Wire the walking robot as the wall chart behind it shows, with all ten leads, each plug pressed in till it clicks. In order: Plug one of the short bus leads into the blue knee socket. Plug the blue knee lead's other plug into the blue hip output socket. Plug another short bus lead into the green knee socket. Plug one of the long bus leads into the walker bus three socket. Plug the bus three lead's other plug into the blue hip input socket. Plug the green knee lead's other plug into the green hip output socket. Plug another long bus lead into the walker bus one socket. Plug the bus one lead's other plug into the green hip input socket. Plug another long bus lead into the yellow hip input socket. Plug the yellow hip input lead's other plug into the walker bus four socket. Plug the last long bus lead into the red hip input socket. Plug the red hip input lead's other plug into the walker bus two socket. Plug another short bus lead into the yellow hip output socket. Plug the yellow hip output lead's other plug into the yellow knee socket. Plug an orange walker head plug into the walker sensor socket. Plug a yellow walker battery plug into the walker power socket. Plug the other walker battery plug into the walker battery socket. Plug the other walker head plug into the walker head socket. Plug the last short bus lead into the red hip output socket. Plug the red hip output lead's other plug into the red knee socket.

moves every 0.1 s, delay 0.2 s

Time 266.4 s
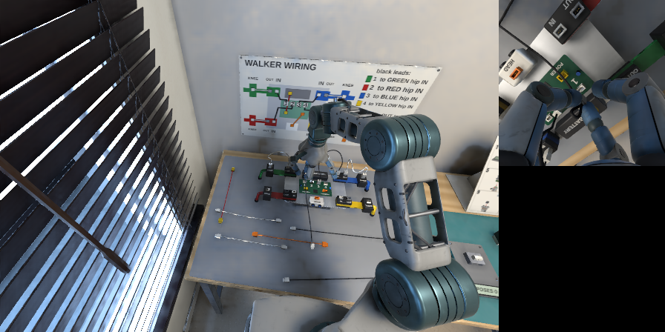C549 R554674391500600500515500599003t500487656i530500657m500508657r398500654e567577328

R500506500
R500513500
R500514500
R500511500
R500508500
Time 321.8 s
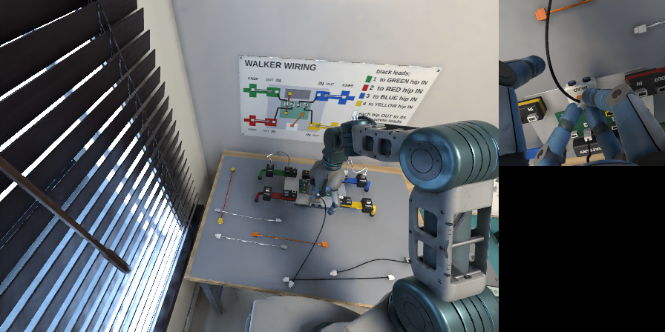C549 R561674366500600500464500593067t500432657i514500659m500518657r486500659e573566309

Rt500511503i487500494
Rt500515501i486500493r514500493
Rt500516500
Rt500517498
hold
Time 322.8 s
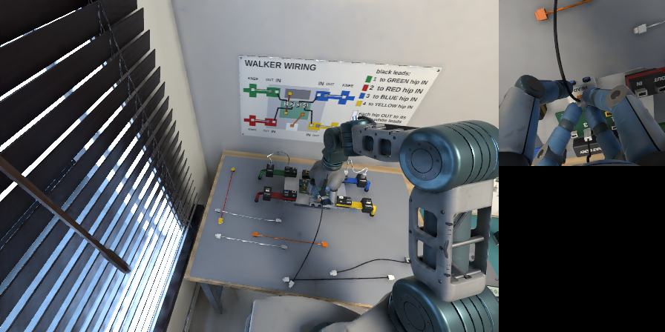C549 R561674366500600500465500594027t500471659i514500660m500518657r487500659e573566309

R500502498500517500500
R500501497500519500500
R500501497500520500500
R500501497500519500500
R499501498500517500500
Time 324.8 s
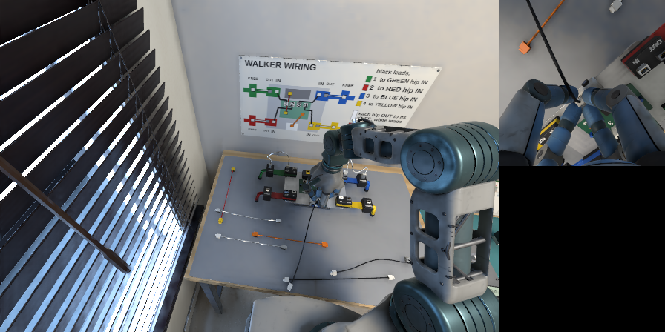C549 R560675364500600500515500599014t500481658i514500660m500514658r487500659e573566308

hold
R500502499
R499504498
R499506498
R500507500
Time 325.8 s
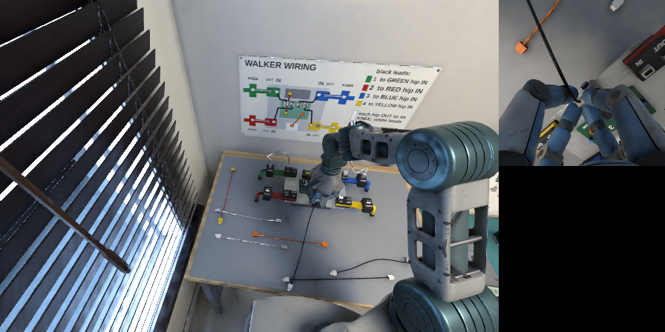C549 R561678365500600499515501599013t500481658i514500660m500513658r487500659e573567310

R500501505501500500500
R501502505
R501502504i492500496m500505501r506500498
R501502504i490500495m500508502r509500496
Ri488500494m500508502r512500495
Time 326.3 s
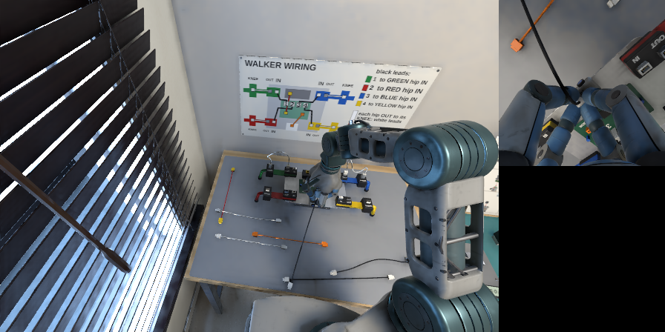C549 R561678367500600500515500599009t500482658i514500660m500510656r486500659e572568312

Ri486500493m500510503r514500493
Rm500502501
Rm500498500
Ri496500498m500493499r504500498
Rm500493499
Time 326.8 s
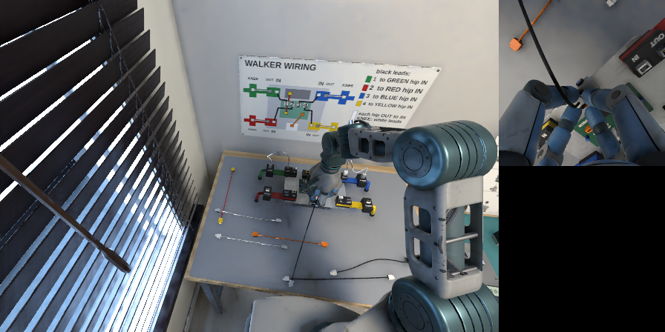C549 R561678367500600500515500599016t500482658i514500659m500518658r487500659e572568312

Rm500493499
Rm500494500
Rm500494500
Rm500494500
Rm500493499
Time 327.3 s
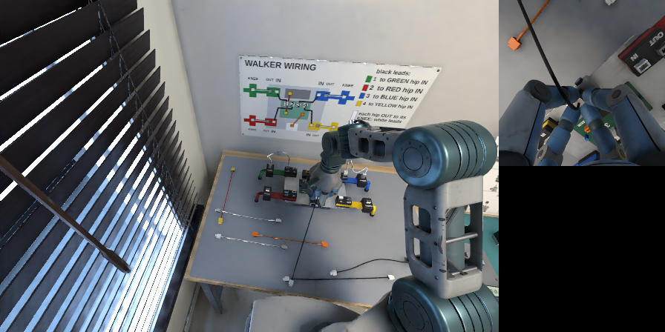C549 R561678368500600500515500599009t500482658i514500660m500510659r486500660e572568312

Rt500503499i491500496m500493497r509500496
R500501499t500512494i477500487m500480487r523500487
R500498498t500520489i465500477m500469477r535500477
R500494497t500523486i461500471m500465471r539500471
R500489498
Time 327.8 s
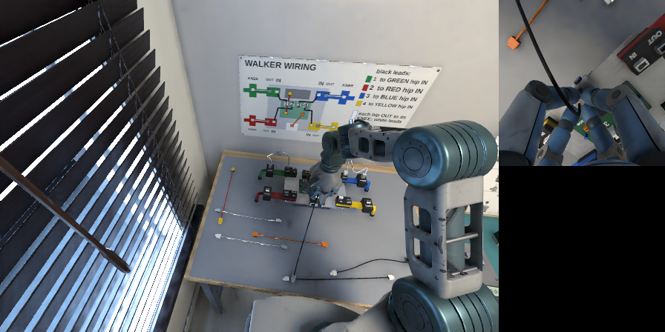C549 R561678367500600501515499599003t500485656i513500659m500507658r487500659e572568311

R500487500t500521487m500465472
R500492501
hold
hold
hold
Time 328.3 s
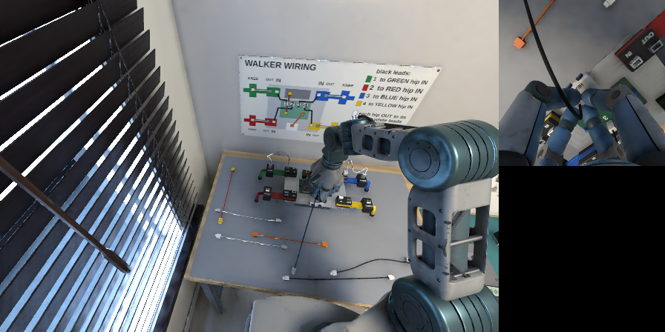C549 R561673367500600500515500599002t500485656i513500659m500507658r487500659e573566309

Rt500519489i501500498m500470478r499500498
Ri506500500r494500500
Rr486500505
Ri506500500r486500505
Ri506500500r486500504
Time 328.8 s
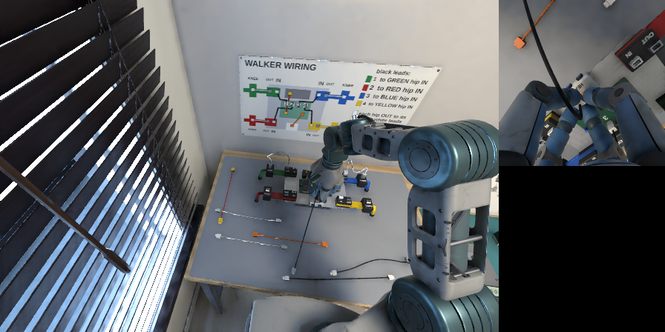C549 R561673367500600500515500599002t500485656i518500659m500507658r478500661e573566310

Ri507500500r485500503
Ri507500501r485500503
Rr485500502
Rr485500501
hold
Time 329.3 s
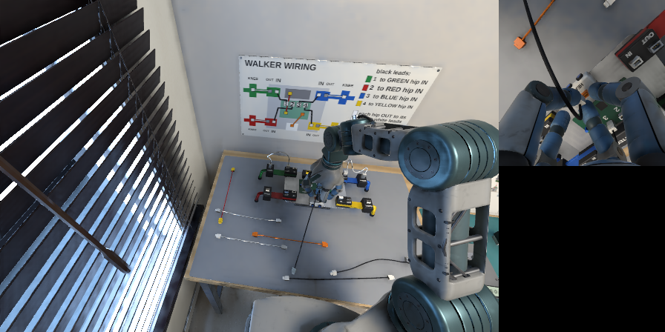C549 R561673367500600500515500599002t500485656i526500659m500507658r459500666e573566310

hold
R498494507r484500499
R496489515r484500499
R493492528r484500499
R491498538r484500498
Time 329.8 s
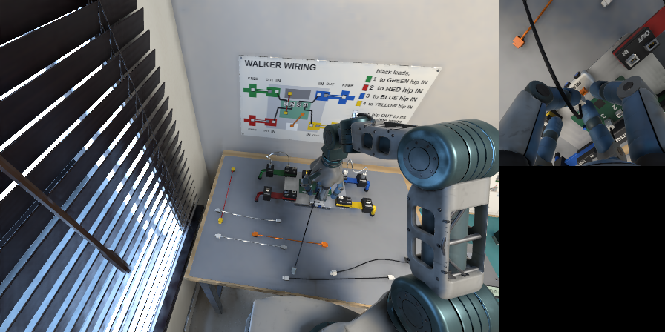C549 R560671372500600500515500599002t500485656i527500660m500507658r437500665e572566311

R489501543r484500497
R489501541r484500496
R492506531
R495512519
R498510508
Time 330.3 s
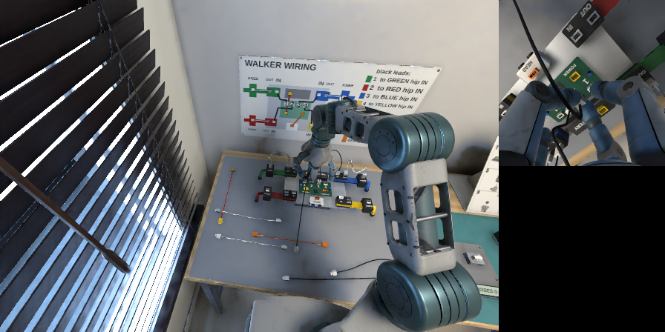C549 R555672391500600499515501599002t500485656i527500660m500507658r417500662e567574326

hold
hold
hold
R500500500
hold
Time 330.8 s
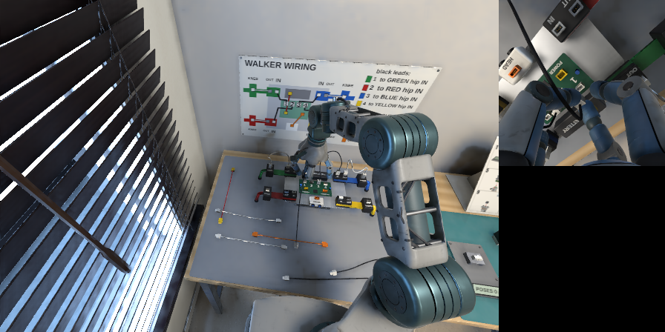C549 R555674392500600500515500599002t500485656i527500660m500507658r416500661e566576328

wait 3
Ri505500499r486500495
hold
Ri503500499r488500495
Ri500500499r492500496
Ri499500499r495500497
hold
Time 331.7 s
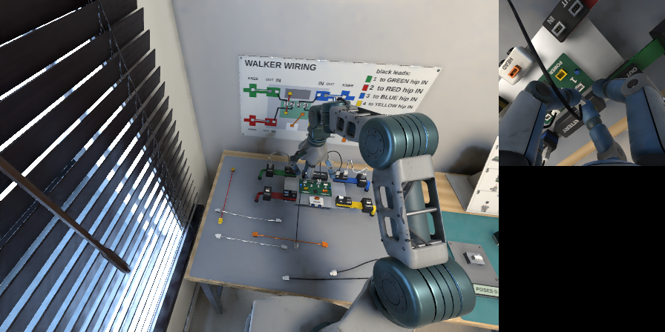C549 R555674392500600500515500599002t500485656i531500659m500507658r402500656e566576328

hold
hold
hold
R500506500
R500513501
R500514501
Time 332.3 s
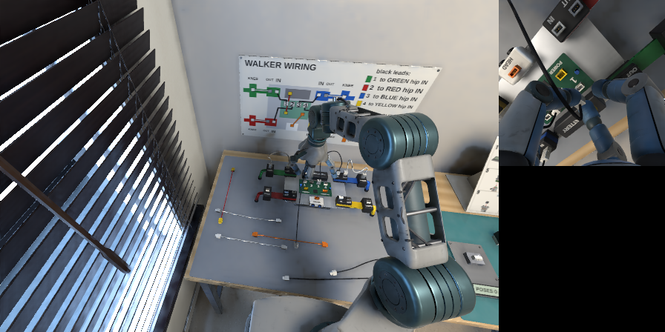C549 R555675392500600500515500599002t500485656i530500658m500507658r399500654e566577329

R500511500
R500508499
R500507500
R500506500
R500506500
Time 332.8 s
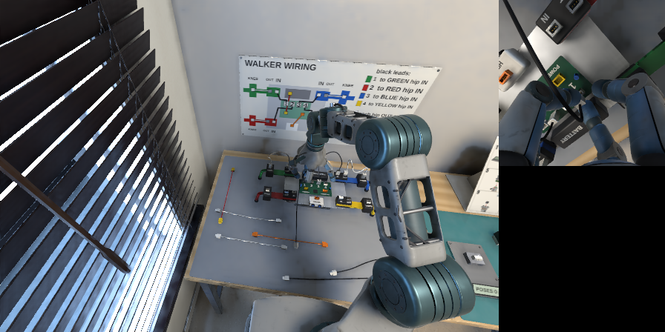C549 R555681392500600500515500599002t500485656i530500658m500507658r399500654e566579331

R501507500
R501508500
R500507500
R500507500
hold
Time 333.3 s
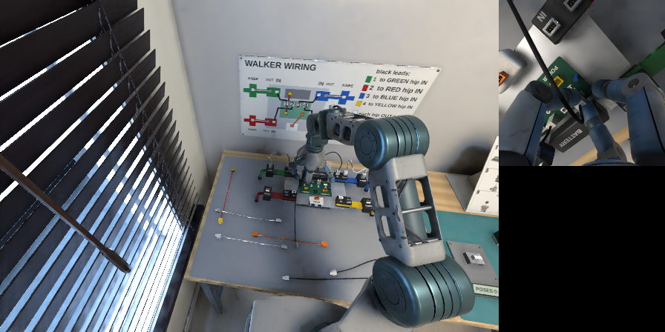C549 R555682393500600501515499599002t500486656i530500658m500507658r399500654e566580332

hold
R500502500e501504500
R500497499
R500496499
R500496499
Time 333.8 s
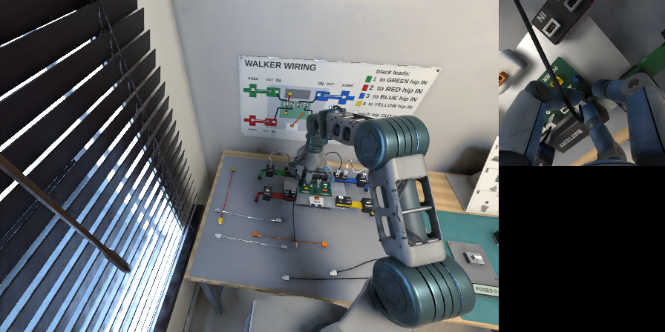C549 R555681392500600500515500599002t500486656i530500658m500507658r399500654e566580331

R500499499
R500503499
R500505499
R500506499
R500507499
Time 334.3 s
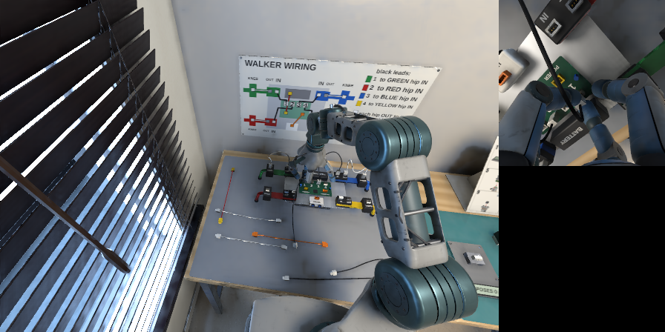C549 R555681392500600500515500599002t500486656i530500658m500507658r399500654e566580330

R500508499
R500507499
R500507499
hold
hold
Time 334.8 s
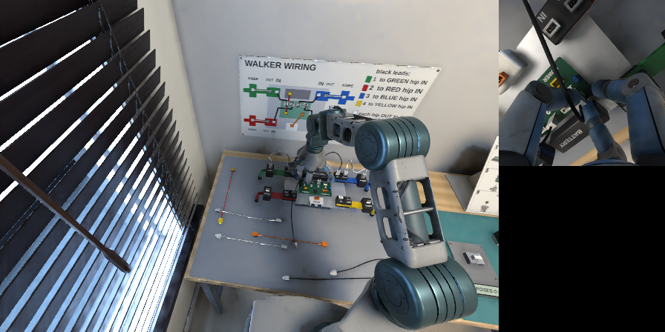C549 R555682393500600501515499599002t500486656i530500658m500507658r399500654e566580331

R500502499
R500497499
R501496500
R501496500
R501499500
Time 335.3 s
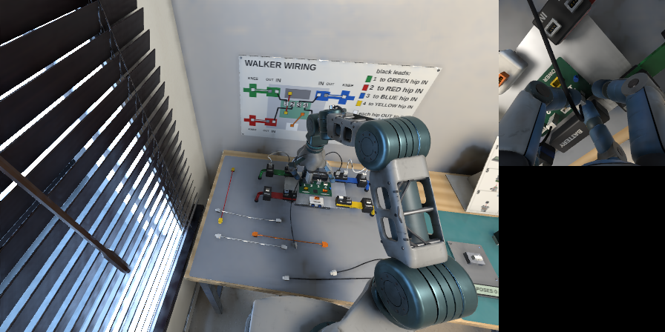C549 R555681392500600500515500599002t500486656i530500658m500507658r399500654e566579330

R501502500
R500505500
R500506500
R500507500
R501509500
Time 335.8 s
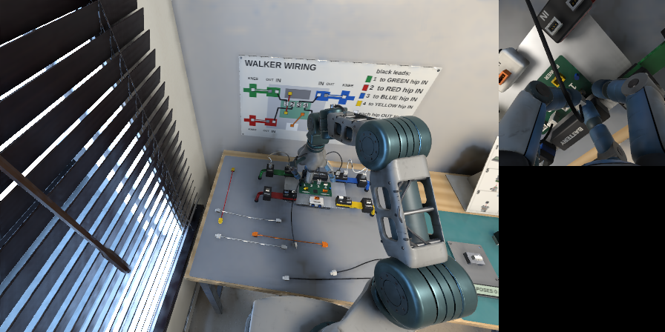C549 R555681392500600500515500599002t500486656i530500658m500507658r399500654e566580331

hold
R502509499
hold
hold
hold
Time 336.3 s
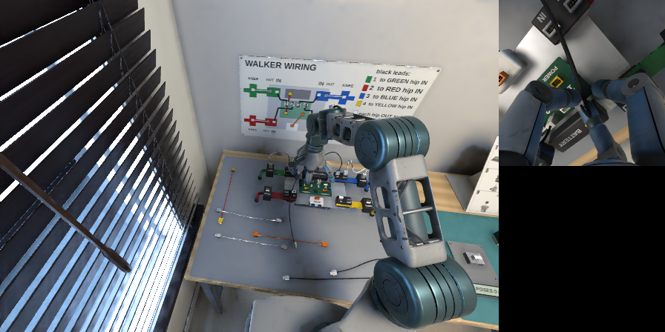C549 R555681393500600501515499599002t500486655i530500658m500507658r399500654e566580331

R503503499
R502498499
R501498500
R499498500
R499499500
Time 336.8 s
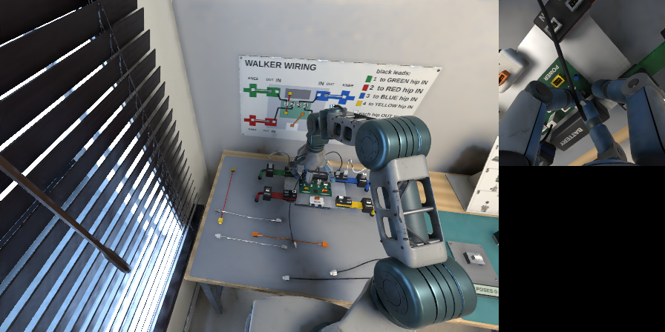C549 R555681392500600500515500599002t500486655i530500658m500507658r399500654e566579330

R500502500
R500505500
R500506500
R500507500
R501508500
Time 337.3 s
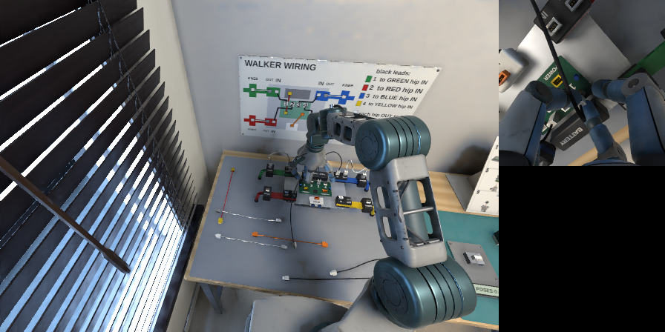C549 R555681393500600501515499599002t500486655i530500658m500507658r399500654e566580331

R501508499
R501509499
hold
hold
R501507500
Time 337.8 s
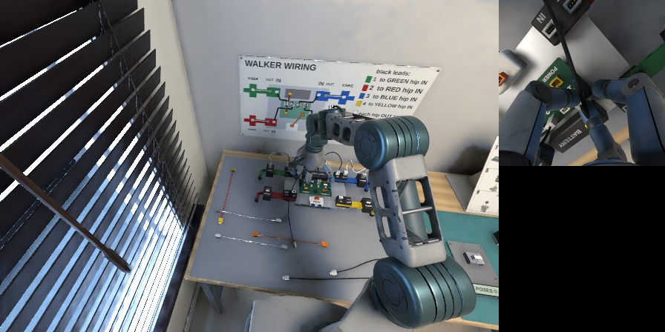C549 R554682393500600501515499599002t500486655i530500658m500507658r399500654e566580331

hold
R501509500
R501510500
hold
R501510500
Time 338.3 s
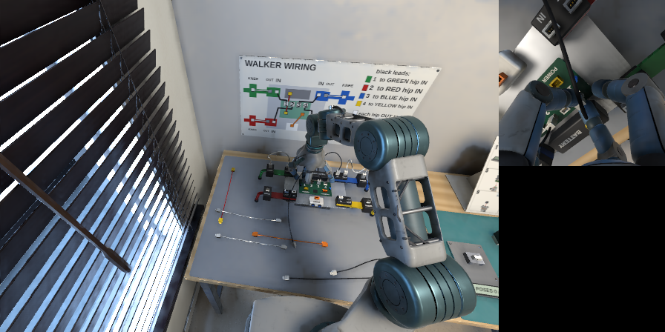C549 R554682393500600501515499599002t500486655i530500658m500507658r399500654e566580332

hold
hold
hold
hold
R501504500
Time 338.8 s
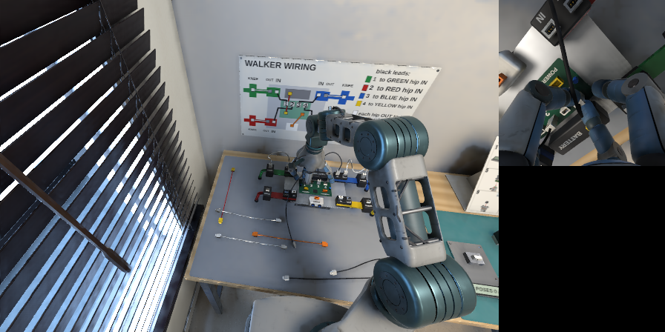C549 R554682393500600501515499599002t500485656i530500658m500506657r399500654e566580332

R501501500
hold
R501501501
hold
hold
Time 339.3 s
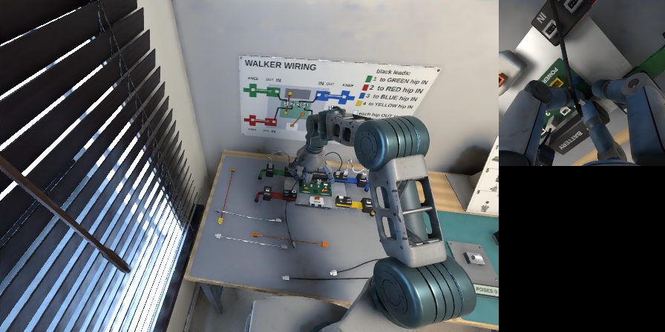C549 R554682392500600500515499599002t500485656i530500658m500506657r399500654e566580331

Rt500502497m500492494
Rt500490499m500506501
Rt500492498
Rt500491498m500506501
R501500500t500497501m500507502
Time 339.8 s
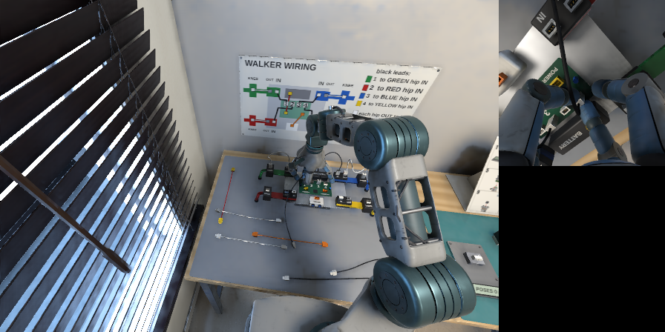C549 R554682392500600500515500599009t500478655i530500658m500506656r399500654e566580331

Rt500501502m500509503
Rt500504502m500512505
Rm500514506
Rt500502500m500514506
Rm500514506
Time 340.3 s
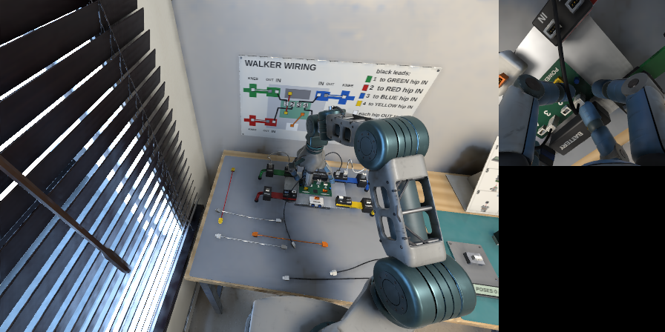C549 R555682392500600500515500599012t500477656i530500658m500508656r399500654e566580331

Rt500501500m500514506
Rm500514506
R501499502
R501489502m500514506
R501477503m500515506
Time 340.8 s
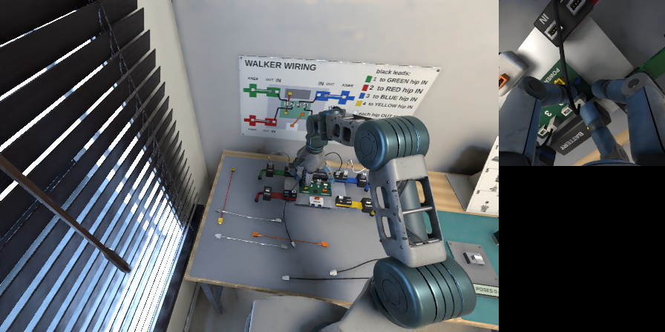C549 R555682392500600500515500599012t500479656i530500658m500509657r399500654e566580331

R500466502m500515505
R499459500t500499501m500502500
R500455500t500498501m500495498e503487488
R500456500m500494497e503490489
R500462500m500495497
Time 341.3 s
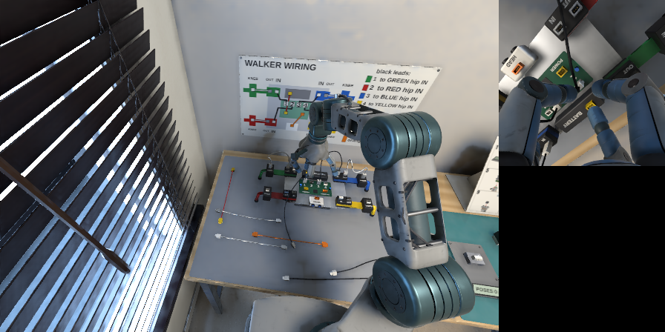C549 R555666392500600501515499599026t500478657i530500658m500524662r399500654e567573326

R499471500m500497498
R500484500t500499501m500497498
hold
Rt500499500
hold
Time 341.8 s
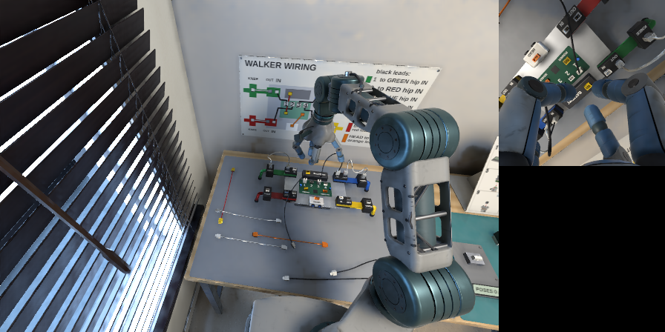C549 R555651392500600500515500599021t500476658i530500658m500516658r399500654e567570323

R499500499500499500500
R498500493500493500500
R497501486499486500500
R495501477499478500500
R494501472500472500500
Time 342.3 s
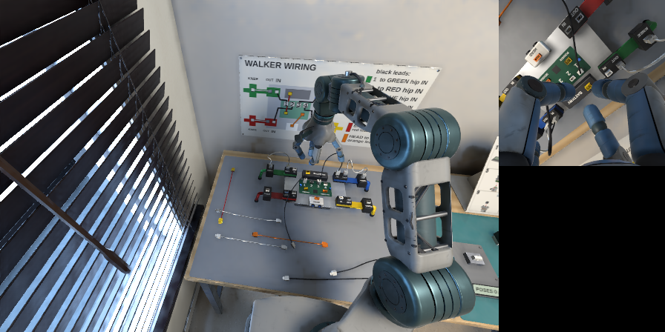C549 R554652389500600500505500600021t500476657i530500658m500516658r399500654e567569321

R493502468500469500500
R493502467500468500500
R493502467499467500500
R493501466499467500500
R493501466499467500500
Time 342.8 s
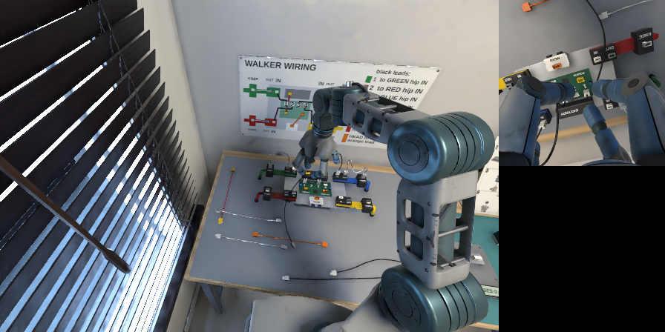C549 R551653375500600501456500590021t500476657i530500658m500516658r399500654e569563307

R493502467499468500500
R492502467499468500500
R492502467499467500500
R493501467500467500500
R493501467500468500500
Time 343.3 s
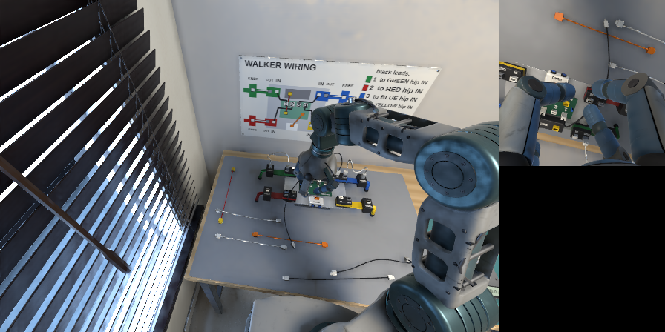C549 R546654355500600500409500542021t500476657i530500658m500516658r399500654e571558294

R493502467499468500500
R493502467499467500500
R493502468499468500500
R493501469499470500500
R494501475499475500500
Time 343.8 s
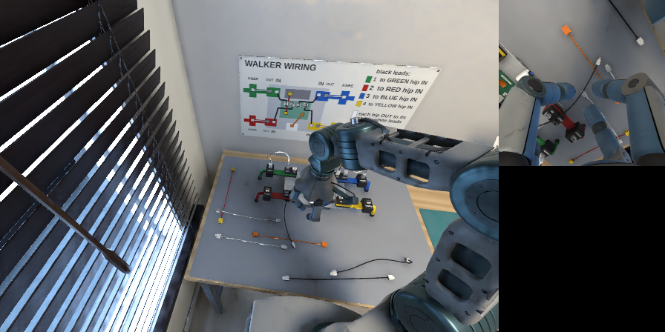C549 R543655339500600501401500488021t500476657i530500658m500516658r399500654e574554282

R496501482499482500500
R498501491499491500500
R500500497500497500500
R500500500
hold
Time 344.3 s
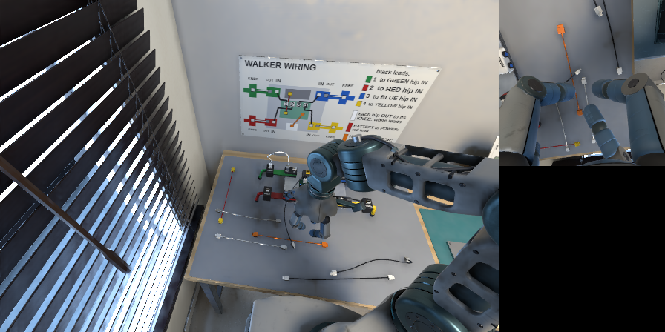C549 R540655329500600500410500456021t500476657i530500658m500516658r399500654e576553278

Rt500487500i493500501r507500503
Rt500484502r504500502
Rt500474505i493500500r515500506
Rt500474503i494500499r515500506
Rt500473501r515500505
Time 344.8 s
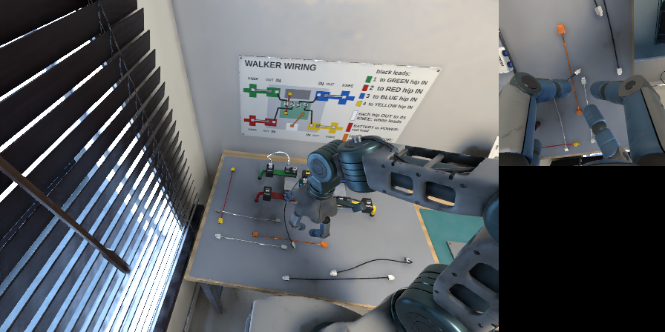C549 R540655329500600500410500456038t500459660i524500659m500516658r405500657e576553278

Rt500473498r515500504
Rt500480499r516500504
Rt500485499r516500503
Rt500488499r516500503
Rt500488498r516500502
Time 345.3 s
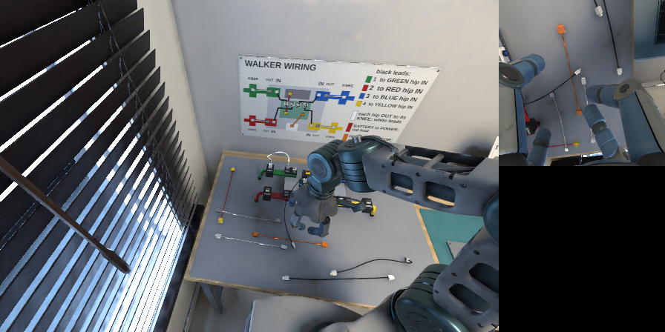C549 R540655329500600500410500456074t500423660i520500658m500516658r426500663e576553278

Rt500490498r516500501
Rt500494498r516500500
Rt500497499r516500500
R500500500500499500500r516500499
R500503501500492500500r516500498
